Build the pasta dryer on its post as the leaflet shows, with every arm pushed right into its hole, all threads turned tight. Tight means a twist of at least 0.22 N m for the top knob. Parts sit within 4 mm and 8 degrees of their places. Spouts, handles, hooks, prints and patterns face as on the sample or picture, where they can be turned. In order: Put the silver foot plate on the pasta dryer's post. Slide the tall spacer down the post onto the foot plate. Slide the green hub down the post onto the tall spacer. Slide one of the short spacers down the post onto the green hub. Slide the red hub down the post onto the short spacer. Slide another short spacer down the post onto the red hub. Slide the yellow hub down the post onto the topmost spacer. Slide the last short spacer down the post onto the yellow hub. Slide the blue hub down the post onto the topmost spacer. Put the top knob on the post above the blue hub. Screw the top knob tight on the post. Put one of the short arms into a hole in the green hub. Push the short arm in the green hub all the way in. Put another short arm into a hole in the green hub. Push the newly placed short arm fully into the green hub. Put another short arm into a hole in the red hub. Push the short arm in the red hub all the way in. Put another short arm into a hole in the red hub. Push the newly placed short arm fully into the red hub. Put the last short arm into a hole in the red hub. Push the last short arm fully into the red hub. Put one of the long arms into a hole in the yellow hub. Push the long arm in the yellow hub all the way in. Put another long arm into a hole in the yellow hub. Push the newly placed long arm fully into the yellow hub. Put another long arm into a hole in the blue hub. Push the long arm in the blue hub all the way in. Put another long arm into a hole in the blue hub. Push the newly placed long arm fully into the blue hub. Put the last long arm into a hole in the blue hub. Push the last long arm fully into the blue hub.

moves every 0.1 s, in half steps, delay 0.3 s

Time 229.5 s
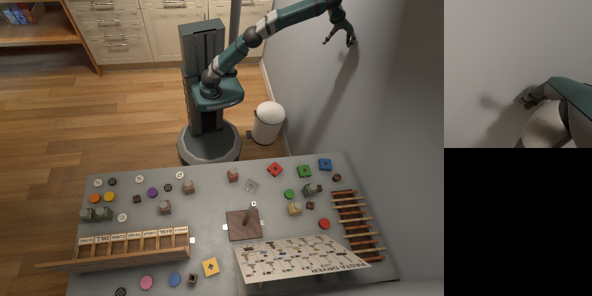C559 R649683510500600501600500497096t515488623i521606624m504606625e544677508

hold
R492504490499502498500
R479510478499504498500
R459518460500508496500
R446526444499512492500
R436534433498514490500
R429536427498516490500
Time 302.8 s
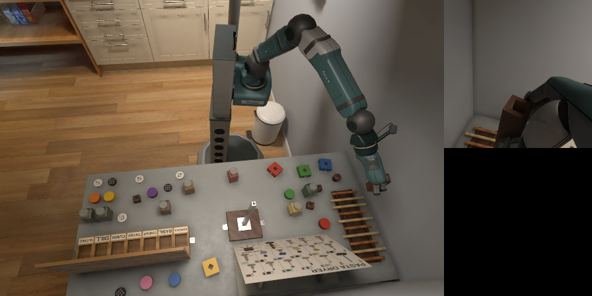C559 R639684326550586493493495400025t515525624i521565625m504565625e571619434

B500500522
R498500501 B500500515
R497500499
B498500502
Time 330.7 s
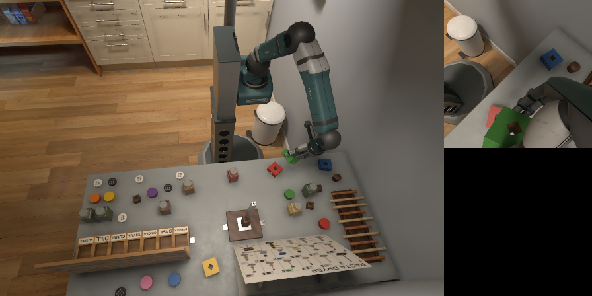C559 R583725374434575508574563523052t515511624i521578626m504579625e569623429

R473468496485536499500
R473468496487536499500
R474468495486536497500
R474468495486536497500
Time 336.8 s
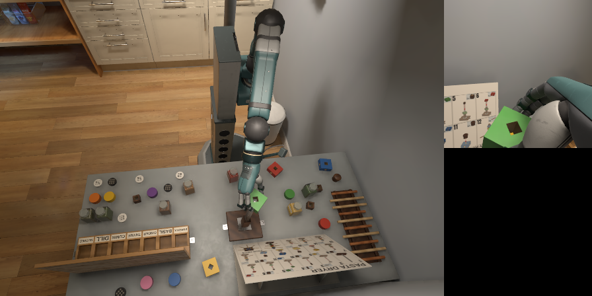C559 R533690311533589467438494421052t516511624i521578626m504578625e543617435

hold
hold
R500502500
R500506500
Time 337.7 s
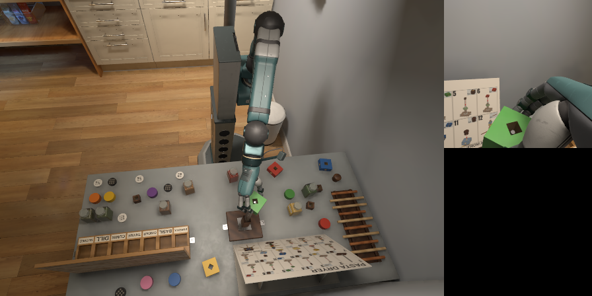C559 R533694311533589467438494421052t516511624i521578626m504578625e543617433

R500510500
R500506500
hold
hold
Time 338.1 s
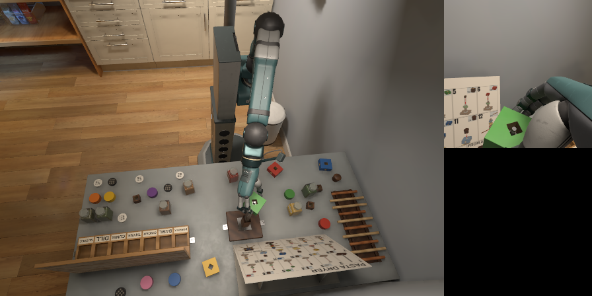C559 R533696311533589467438494421052t514511624i521578626m504578625e542618433

hold
R500518500t502515499
R500540500
R500564500
R500576500
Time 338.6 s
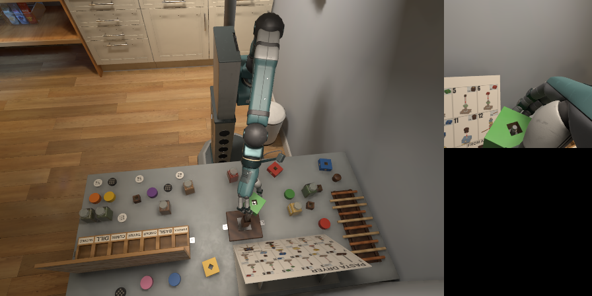C559 R533697311533589467438494421052t514511624i521578626m504578625e542618432

R501584502
R501588502
R500588500
R500588500
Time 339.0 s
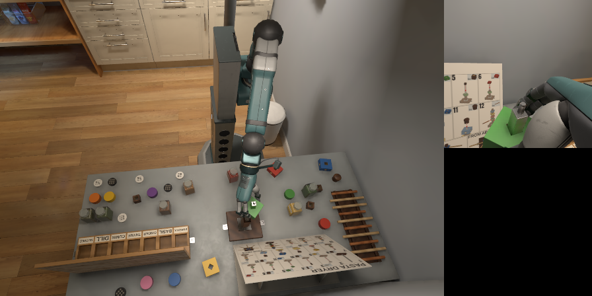C559 R533711311533589467438494421052t515511624i521578626m504578625e542621428

R501584502
R501578502
R500562500
R500546500
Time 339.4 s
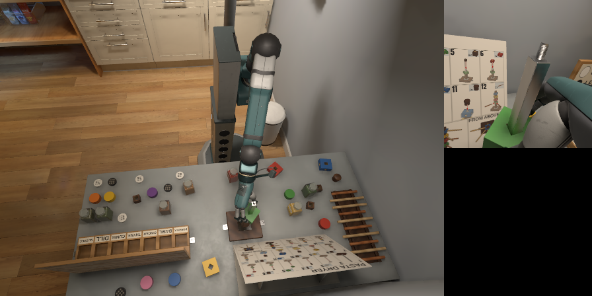C559 R533729311533589467438494421052t515511624i521578626m504578625e541628420

R500530500
R501520502
R501518502
R500516500
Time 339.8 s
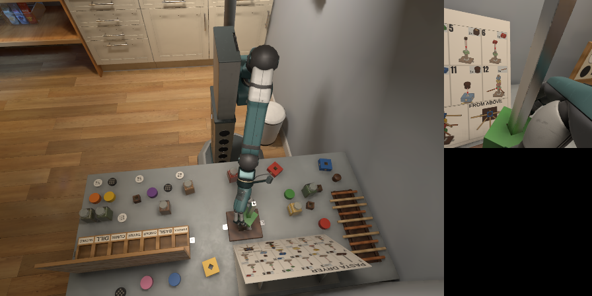C559 R533741311533589467438494421052t515511624i521578626m504578625e540634414

R500510500
hold
hold
hold
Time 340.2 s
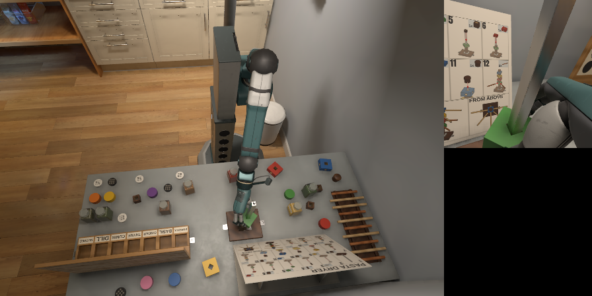C559 R533744311533588467438494421052t515511624i521578626m504578625e540636412

Rt501507500i499495499m500498500
Rt499500500i499500500m500499500
Rt500498500i500502500m500502500
Rt500496500i500504500m500504500
Rt500493500i501510500m500510500
hold
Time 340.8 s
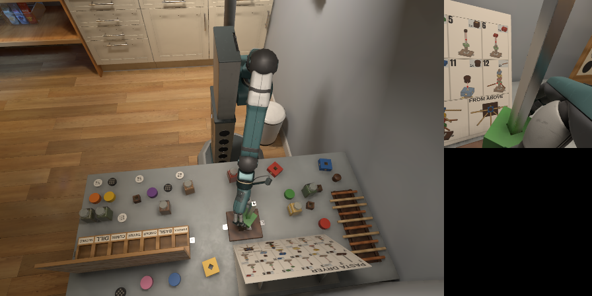C559 R533744311533588467438494421053t515510624i520579626m504579625e539637412

R500500500t500498500i500505500m500506500
Rm500501500
R497490503
R491472510500502500500t500501500
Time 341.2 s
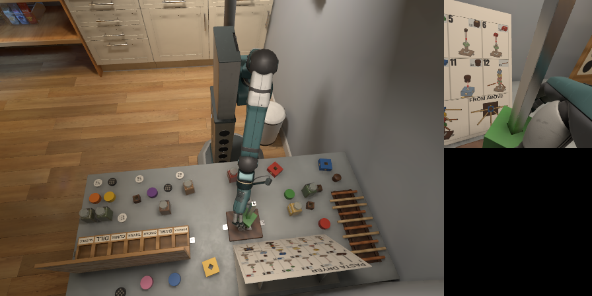C559 R533744311533589467438494421068t515504624i521588626m504587625e540637412

R480458521500504500500
R471452530500506500500
R472456539503504503500
R482464548507498508500
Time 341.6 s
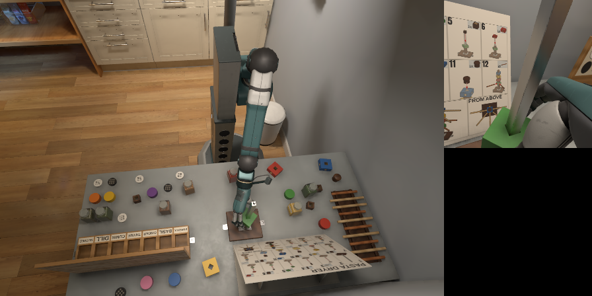C559 R532742312533589467438494422069t515505624i521589626m504588625e539635414

R499476552513488512500
R514486553517480515500
R526492552519476516500
R531496552520472518500
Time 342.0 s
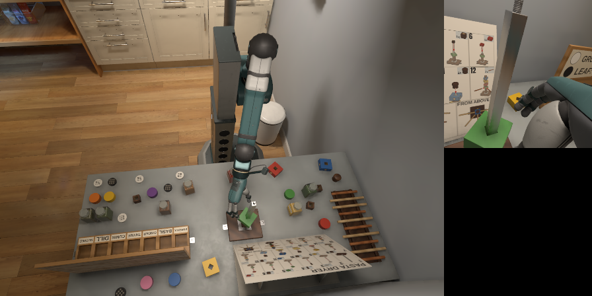C559 R527733319531590468437494423068t515505624i521589626m504588625e538627421

R533496554522470517500
R533496554522470517500
R533496552521470516500
R533498552518470514500
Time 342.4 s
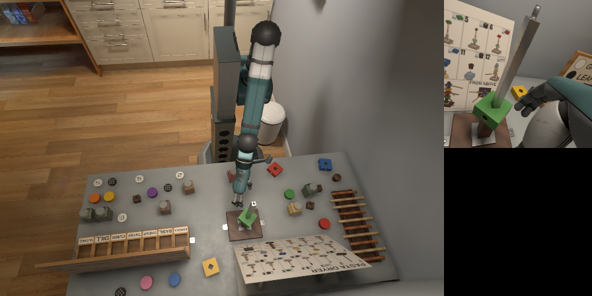C559 R531732331523596484451497413068t515505624i521589626m504588625e541621428

R533496552518468514500
R533498552520468514500
R533498552520468514500
R532498550518468512500
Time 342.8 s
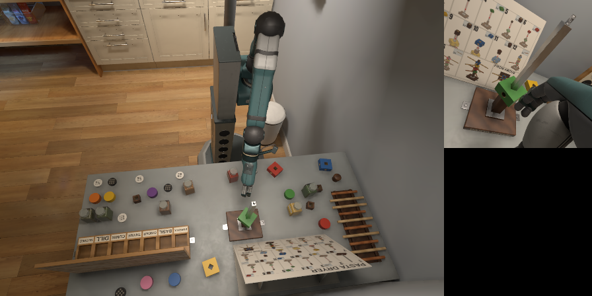C559 R537731343513599501470505405068t515505624i521589626m504588625e543617434

R532496550517466511500
R532498550517466511500
R532498550517466511500
R532498550517466511500
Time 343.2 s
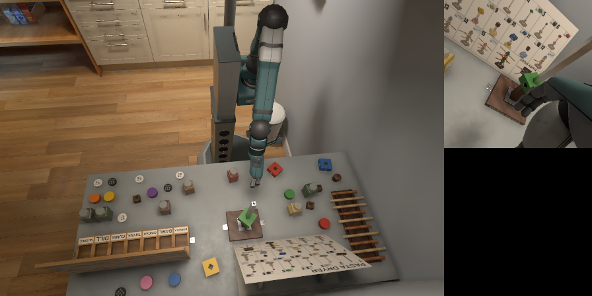C559 R543731354502599516492516402068t515505624i521589626m504588625e546614439

R532498550516466509500
R532498550516466509500
R529498549516464509500
R529500549514464508500
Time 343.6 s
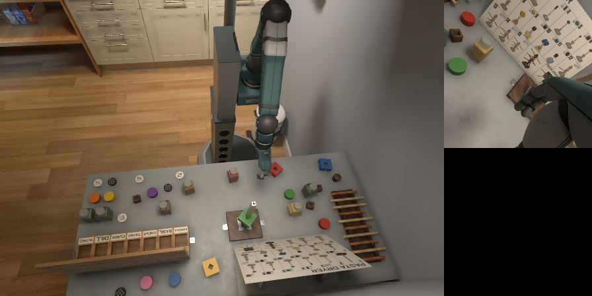C559 R548730365488596526514528405068t515505624i521589626m504588625e548612443

R529500549514464508500
R529498549516464507500
R529498547516464507500
R529498547515464505500
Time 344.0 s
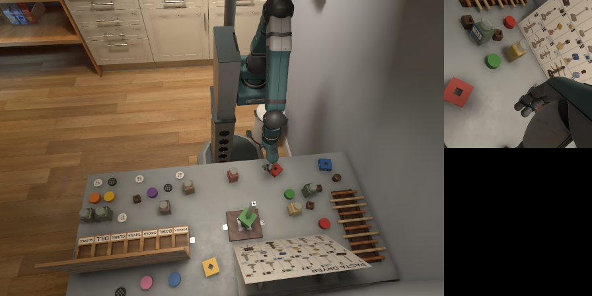C559 R554730375475592531535539415068t515505624i521589626m504588625e550610447

R529500547513464506500
R529500547513464506500
R526498546513466506500
R524498540512468504500
